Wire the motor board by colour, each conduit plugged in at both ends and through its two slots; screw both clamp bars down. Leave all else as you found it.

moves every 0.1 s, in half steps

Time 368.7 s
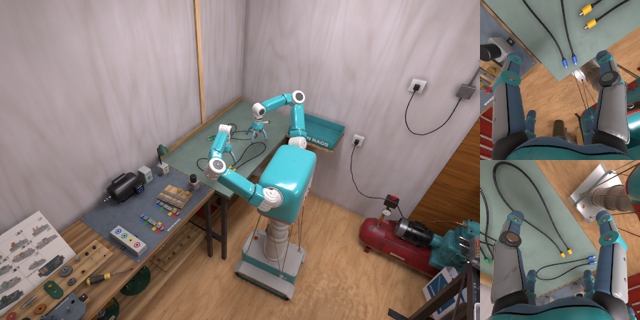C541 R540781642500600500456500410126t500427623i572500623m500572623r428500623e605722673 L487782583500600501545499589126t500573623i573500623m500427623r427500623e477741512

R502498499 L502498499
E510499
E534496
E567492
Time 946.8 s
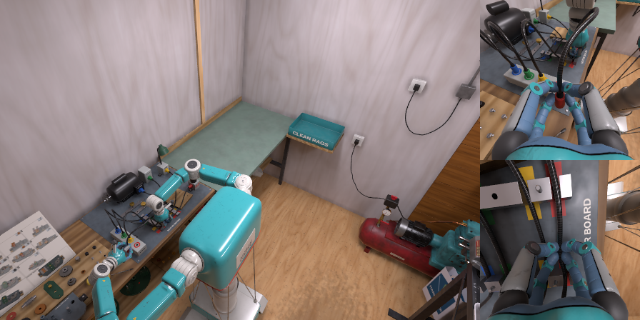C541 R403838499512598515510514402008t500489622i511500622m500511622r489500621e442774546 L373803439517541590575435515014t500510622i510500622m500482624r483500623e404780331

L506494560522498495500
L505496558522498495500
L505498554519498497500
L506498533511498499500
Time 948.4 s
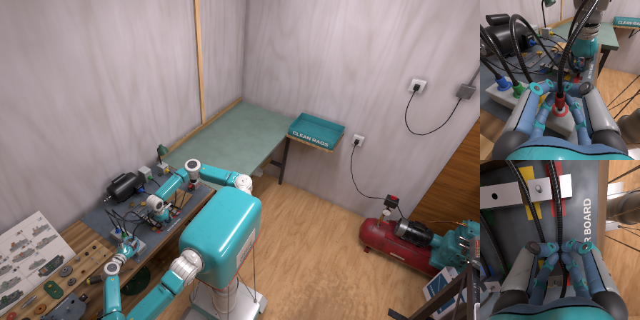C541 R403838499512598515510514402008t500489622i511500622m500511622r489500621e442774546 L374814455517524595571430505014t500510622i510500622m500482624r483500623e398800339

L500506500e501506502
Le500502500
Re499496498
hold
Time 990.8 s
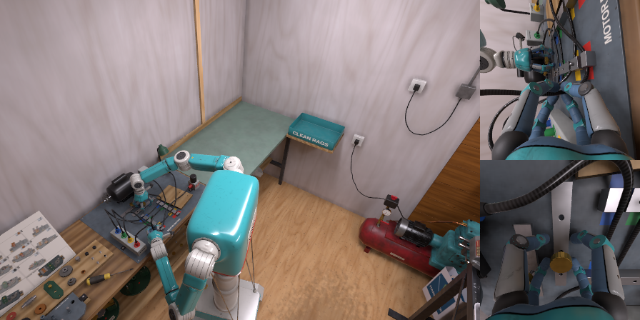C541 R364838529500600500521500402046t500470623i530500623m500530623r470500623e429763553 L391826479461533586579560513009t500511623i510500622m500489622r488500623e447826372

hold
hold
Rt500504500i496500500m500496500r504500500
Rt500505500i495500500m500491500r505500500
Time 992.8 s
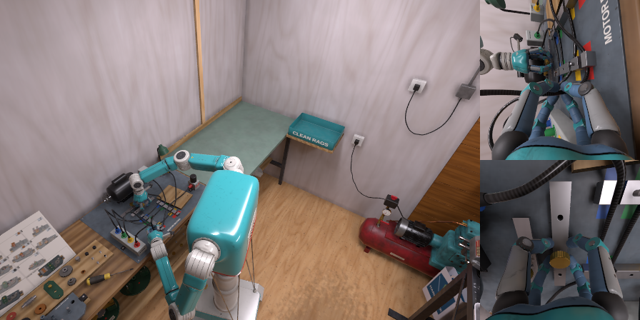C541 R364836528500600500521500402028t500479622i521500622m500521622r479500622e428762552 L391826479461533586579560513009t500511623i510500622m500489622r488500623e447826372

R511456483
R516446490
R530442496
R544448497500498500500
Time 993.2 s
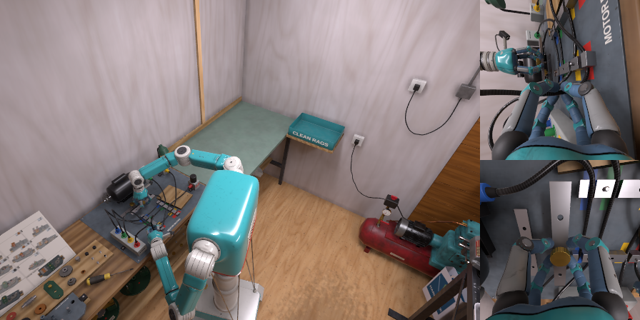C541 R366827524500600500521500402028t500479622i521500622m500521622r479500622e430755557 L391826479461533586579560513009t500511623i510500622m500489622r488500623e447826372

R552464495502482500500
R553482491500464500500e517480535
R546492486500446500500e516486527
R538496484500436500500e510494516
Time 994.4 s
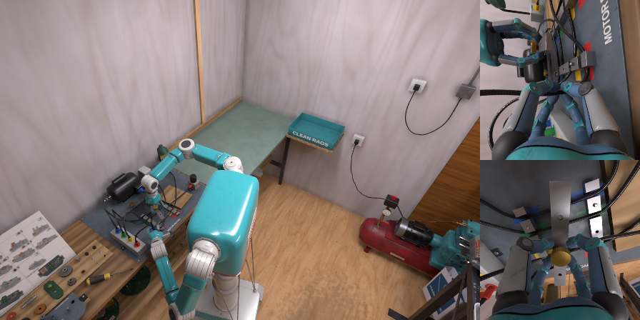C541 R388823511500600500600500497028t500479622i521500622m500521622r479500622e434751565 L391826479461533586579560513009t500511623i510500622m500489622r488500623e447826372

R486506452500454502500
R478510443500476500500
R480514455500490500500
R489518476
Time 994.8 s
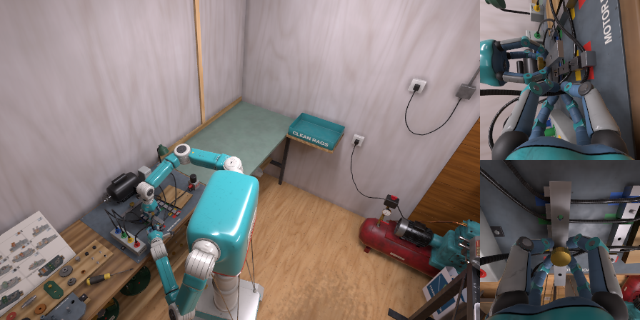C541 R384826501500600500598500520028t500479622i521500622m500521622r479500622e429754555 L391826479461533586579560513009t500511623i510500622m500489622r488500623e447826372

R498514490
R501504496
hold
hold
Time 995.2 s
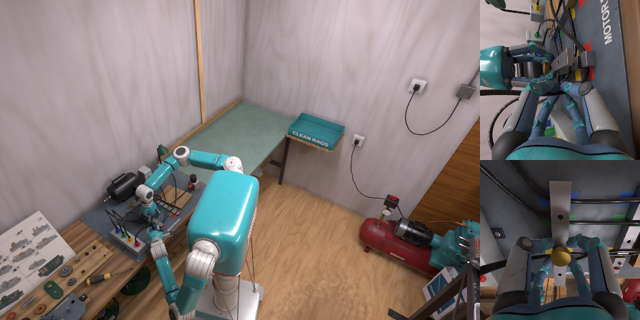C541 R384828499500600500598500520028t500479622i521500622m500521622r479500622e428756554 L391826479461533586579560513009t500511623i510500622m500489622r488500623e447826372

hold
R500498500
R500502498
R499506496498498500500
R501508496
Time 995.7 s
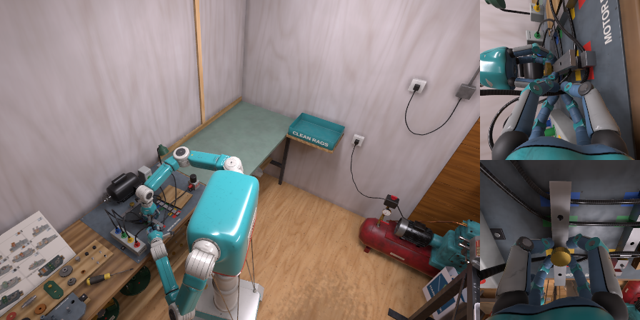C541 R383829499500600499598501521028t500479622i521500622m500521622r479500622e428756553 L391826479461533586579560513009t500511623i510500622m500489622r488500623e447826372

R502506498
R500506498498500500500
R500506498
R502508500
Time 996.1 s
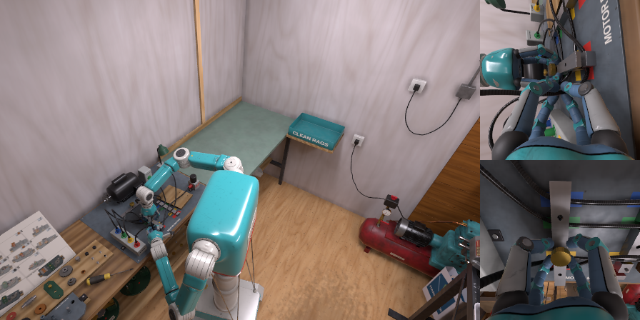C541 R383831498500600498598501521028t500479622i521500622m500521622r479500622e428758553 L391826479461533586579560513009t500511623i510500622m500489622r488500623e447826372

R502508500
R502508500i480500490m501478488
R502508498t500515493i478500489r522500489
R502508498
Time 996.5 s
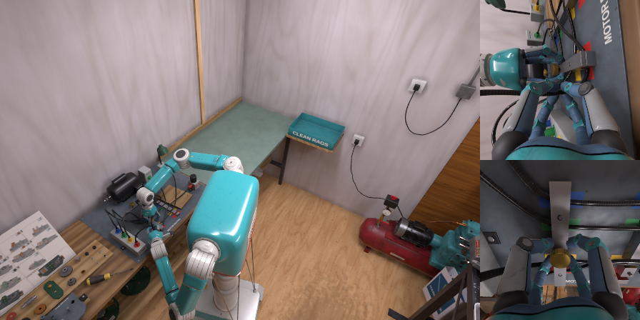C541 R383834499500600498598501521028t500479622i521500622m500521622r479500622e428760553 L391826479461533586579560513009t500511623i510500622m500489622r488500623e447826372

R502506498
R502496500
hold
hold
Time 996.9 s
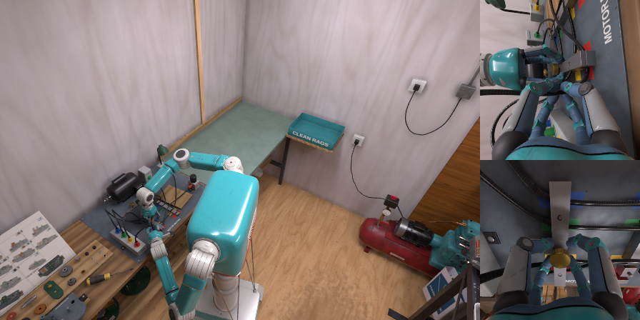C541 R383834499499600498598501521028t500479622i521500622m500521622r479500622e428760553 L391826479461533586579560513009t500511623i510500622m500489622r488500623e447826372

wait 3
R502498498t500513494i481500491m500480491r519500491
Rt500505497i491500496m500490496r509500496
Rt500495500i503500500m500503500r497500500
Rt500492501i507500501m500507501r492500501
Rt500492501i508500501m500508501r492500501
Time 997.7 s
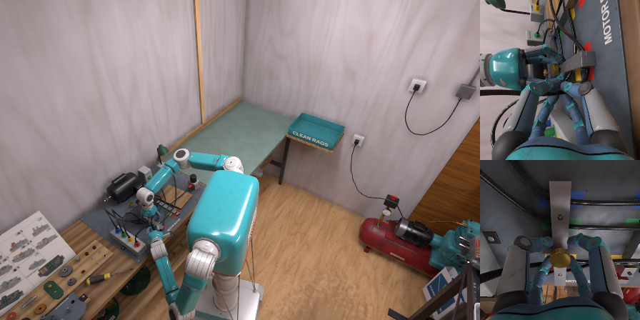C541 R383834498500600498598501521035t500476622i524500622m500524622r477500622e428760553 L391826479461533586579560513009t500511623i510500622m500489622r488500623e447826372

Ri507500501m500507501r492500501
Rt500498501i503500501m500504501r493500501
Rm500501500
R500494500t500501500i499500500m500499500r495500501
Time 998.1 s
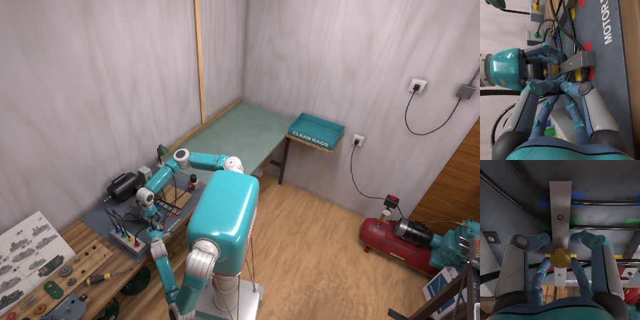C541 R383834498499600498598501521046t500470623i530500623m500530623r472500623e428760553 L391826479461533586579560513009t500511623i510500622m500489622r488500623e447826372

R500490500r495500501
R502480500
R504472499
R505462503500502500500r499500501
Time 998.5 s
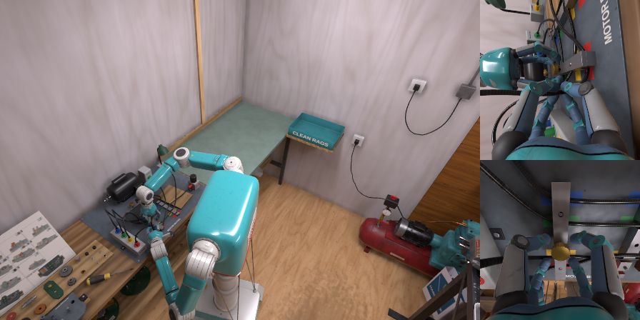C541 R383830498500600498598501521044t500471623i529500623m500529623r468500624e428758553 L391826479461533586579560513009t500511623i510500622m500489622r488500623e447826372

R507452507500506500500r503500500
R515454513502518500500t500505500i495500500m500495500r506500500
R526468519502538498500r507500499
R536482525500554498500m500495500r506500499
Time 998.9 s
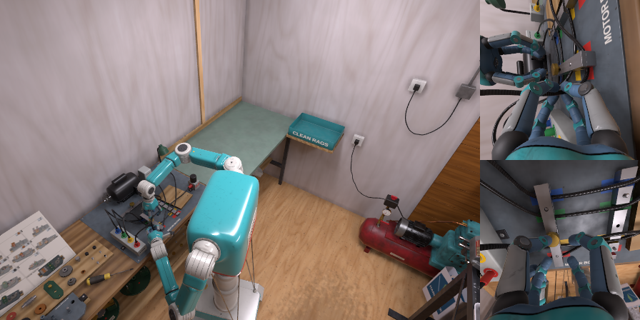C541 R387822502500600499600500500036t500475623i526500623m500525623r473500623e430753558 L391826479461533586579560513009t500511623i510500622m500489622r488500623e447826372

R543492528500562498500t500504500i495500500m500496500r506500500
R543498530502564498500t500502499i497500499m500496499r504500499e520488537
R541504528502566498500t500508497i489500496m500489496r511500496
R541508528502566498500t500502499i497500499m500496499r504500499
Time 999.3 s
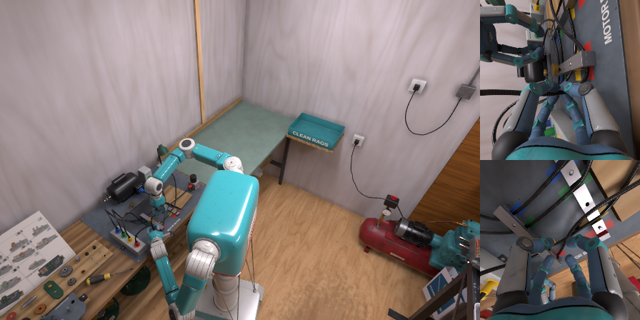C541 R396822508500600499588500453024t500481621i519500621m500519622r480500621e434751566 L391826479461533586579560513009t500511623i510500622m500489622r488500623e447826372

R541514528502564500500t500507498i490500496m500490496r510500496
R531512520500550500500t500499501i501500501m500500501r500500501
R514504509500526500500t500497502i504500502m500505502r496500502
R505500503r494500503
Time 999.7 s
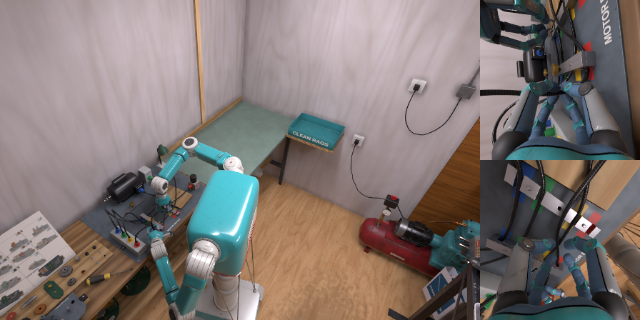C541 R401824512500600500570500429024t500480622i519500622m500518622r481500622e438752572 L391826479461533586579560513009t500511623i510500622m500489622r488500623e447826372

hold
hold
hold
R496512501512506500500t500502499i498500499m500497499r503500499
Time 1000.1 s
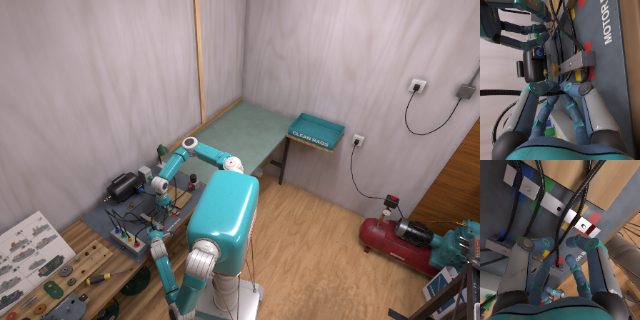C541 R401824512500600500570500429029t500479623i521500623m500521623r479500623e438753572 L391826479461533586579560513009t500511623i510500622m500489622r488500623e447826372

R490528502522512499500t500506498i492500497m500492497r508500497
R490530502520510500500t500502499i498500499m500498499r503500499
R497526505514506499500t500505499i494500498m500494498r506500498
R501522506t500498501i503500502m500503502r497500502
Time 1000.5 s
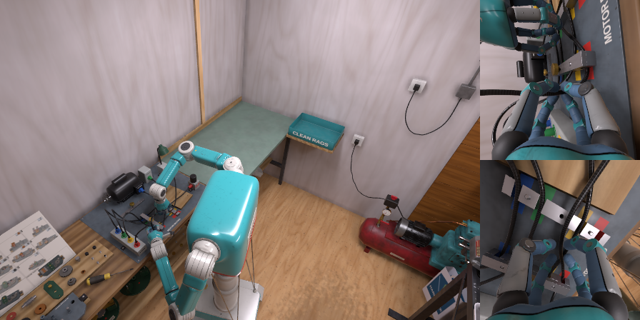C541 R400832513501599514565510425019t500483622i516500621m500516621r484500621e434755565 L391826479461533586579560513009t500511623i510500622m500489622r488500623e447826372

R503522504t500501501i500500502m500500502r500500502
R500516502t500502501i499500502m500499502r501500502
R500508502i497500501m500497501r504500501
R502502500t500504500i495500500m500495500r505500500
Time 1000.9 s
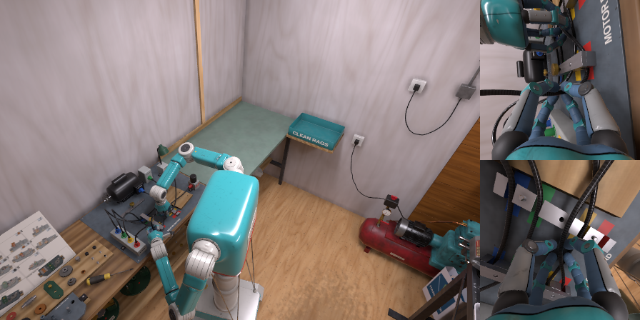C541 R400835514501599514565510425017t500485623i516500623m500516623r485500624e434757565 L391826479461533586579560513009t500511623i510500622m500489622r488500623e447826372

Rt500504500i495500500m500494500r505500500
R502498500t500501500i497500499m500497499r504500499
Rt500505498i492500496m500491496r509500496
Rt500502499i496500498m500496498r504500498
Rt500505497i491500496m500490495r510500495
Rt500508496i486500493m500485492r515500492
Rt500510495i484500492m500483491r517500491
R502496500500502500500
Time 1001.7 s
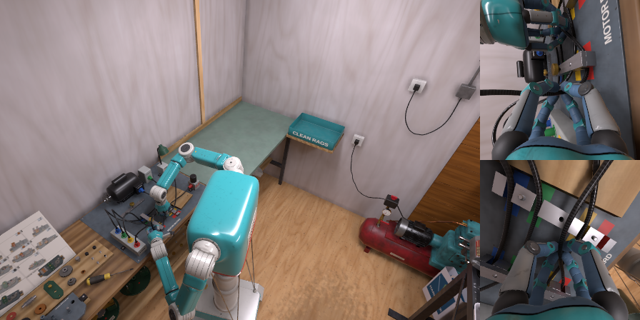C541 R400835514501599514565510425010t500488622i512500622m500512623r488500623e434758565 L391826479461533586579560513009t500511623i510500622m500489622r488500623e447826372

R506494499500506500500
R511494496502512500500 L500498498
R513492493500514500500
R514492491500514500500 L499496496
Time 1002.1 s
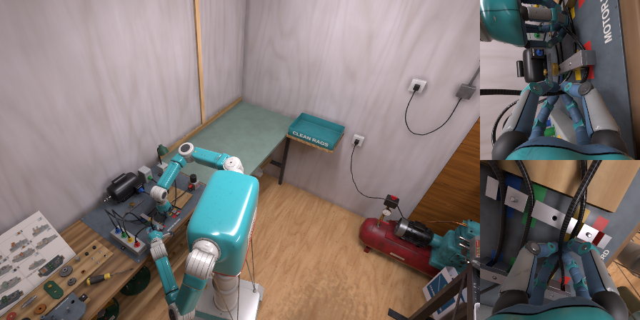C541 R401834513503599515560510420008t500489622i511500622m500511623r489500623e434757565 L391826479461533586579560513009t500511623i510500622m500489622r488500623e447826372

R515494493500516500500
R517494492498518500500 L502498498
R517496492496520501500 L501498496
R519498492496522501500 L499498496
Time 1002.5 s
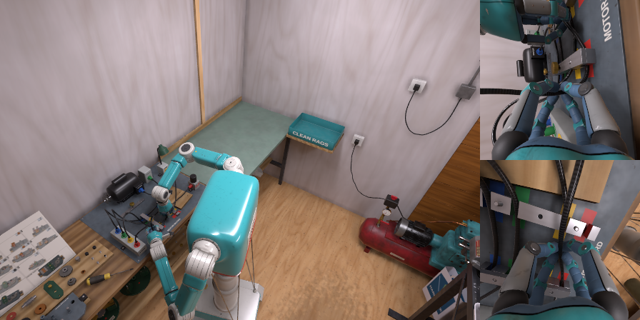C541 R405834511504599513548509413008t500489622i511500622m500511623r489500623e434758565 L390826478461533586579560513009t500511623i510500622m500489622r488500623e447826371

R519498492498522500500 L499498496
R519498492498524502500 L499498496
R518498490496522503500 L499498496
R516498490496520501500
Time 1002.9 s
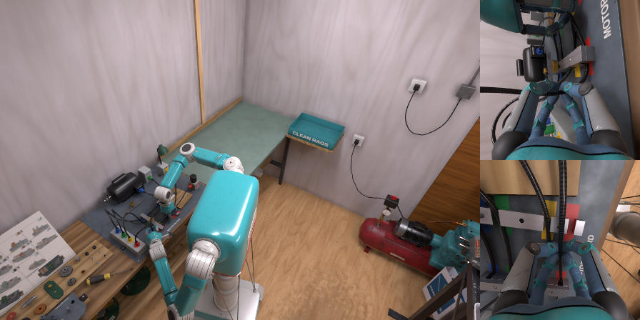C541 R409834509505599510532508406008t500489622i511500622m500511623r489500623e435759567 L390826478461533586579560513009t500511623i510500622m500489622r488500623e446826371

R511498496498514500500 L502498498
R506498499
hold
hold
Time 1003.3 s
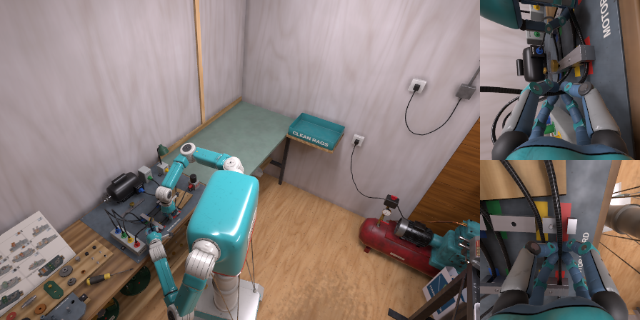C541 R410834509505599509526507404008t500489622i511500622m500511623r489500623e436760567 L390826477461533586579560513009t500511623i510500622m500489622r488500623e446826370

R504498499496508503500e503496505
R504500499493516504500
R504502501491518506500
R504504501493516506500
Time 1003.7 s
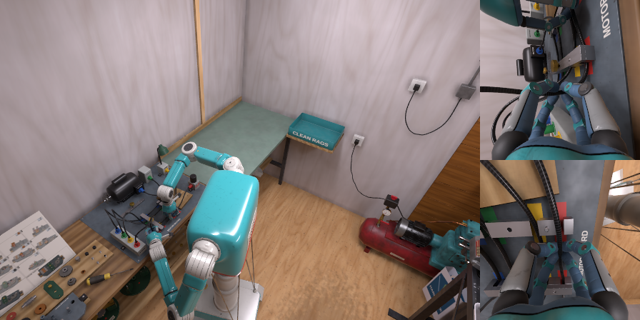C541 R410835509502600503515503401008t500489622i511500622m500511623r489500623e437760569 L390826477461533586579560513009t500511623i510500622m500489622r488500623e446826370

R504504499493512506500
R504504499491508506500
R502504500491506506500
R502504502491504508500
